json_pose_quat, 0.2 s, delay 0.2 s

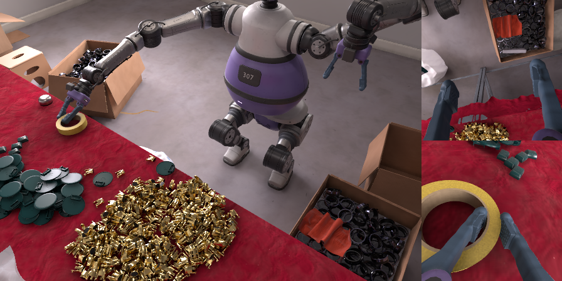R 834 -443 766, 87 2 -49, 2 -100 0, 16. L 333 439 1013, 0 0 -100, 0 100 0, 100. Camera 1277 644 1590, -57 -45 -69, -60 80 -2
{"right": {"position": [0.834, -0.443, 0.766], "rotation": [0.006, -0.862, -0.010, -0.507], "gripper": 0.016}, "left": {"position": [0.333, 0.439, 1.013], "rotation": [0.000, 0.000, -1.000, 0.000], "gripper": 0.100}}

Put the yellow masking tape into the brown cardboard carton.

{"right": {"position": [0.803, -0.412, 0.809], "rotation": [0.017, -0.862, -0.026, -0.506], "gripper": 0.007}, "left": {"position": [0.332, 0.439, 1.013]}}
